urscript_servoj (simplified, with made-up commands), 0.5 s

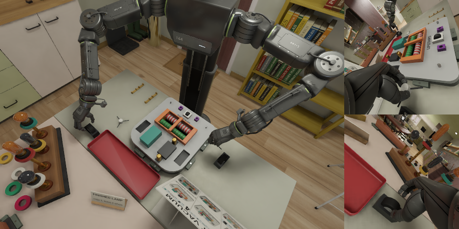R joints 77 46 -107 80 44 -44 74, 619 -291 78, 0 0 -100, 98 -21 0, 41, tips 13 13 105, 20 66 105, 5 66 105, -8 34 55, -18 33 50. L joints 89 79 -121 114 98 -27 -35, 413 285 107, 0 1 -100, -55 83 0, 15, tips 13 -24 104, 20 -51 105, 5 -52 105, -8 -34 48, -18 -34 43. Torso joints 812. Base. Camera 833 251 813, -52 -24 -82, -47 88 4
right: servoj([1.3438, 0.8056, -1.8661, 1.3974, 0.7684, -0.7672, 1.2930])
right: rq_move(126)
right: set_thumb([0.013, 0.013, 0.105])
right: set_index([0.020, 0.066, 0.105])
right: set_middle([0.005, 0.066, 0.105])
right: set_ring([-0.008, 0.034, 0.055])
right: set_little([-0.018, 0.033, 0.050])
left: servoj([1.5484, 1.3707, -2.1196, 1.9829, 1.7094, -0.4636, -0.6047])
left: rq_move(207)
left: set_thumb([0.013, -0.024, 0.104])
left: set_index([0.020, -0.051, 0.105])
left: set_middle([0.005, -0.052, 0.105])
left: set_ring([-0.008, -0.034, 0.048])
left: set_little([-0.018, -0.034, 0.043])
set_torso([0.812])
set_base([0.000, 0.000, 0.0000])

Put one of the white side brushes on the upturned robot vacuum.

right: servoj([1.3439, 0.8041, -1.8658, 1.3934, 0.7730, -0.7653, 1.2884])
right: rq_move(124)
right: set_thumb([0.013, 0.012, 0.105])
right: set_middle([0.005, 0.067, 0.105])
right: set_little([-0.018, 0.033, 0.049])
left: servoj([1.4694, 1.3110, -2.0479, 2.0727, 1.9311, -0.7033, -1.1974])
left: rq_move(255)
left: set_thumb([0.014, -0.035, 0.101])
left: set_index([0.019, -0.045, 0.103])
left: set_middle([0.005, -0.047, 0.102])
left: set_ring([-0.009, -0.034, 0.048])
set_base([0.000, 0.000, 0.0001])
